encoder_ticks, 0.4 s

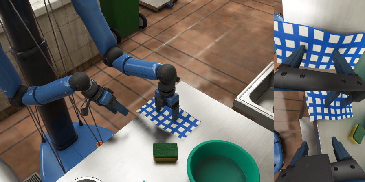R joints -35 1 118 6 -81 -62, 457 74 66, 44 43 -79, 87 1 49, 69. L joints 2 25 85 0 -107 -91, 587 230 22, 4 0 -100, 100 1 4, 80. Torso joints 722. Camera 1079 -392 936, -53 48 -70, 71 70 -5
1652,2057,3385,2117,1127,1347,69,2068,2331,3015,2052,826,1013,80,722

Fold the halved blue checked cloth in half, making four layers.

1587,2068,3327,2058,1205,1393,69,2125,2115,3366,2087,886,968,75,722
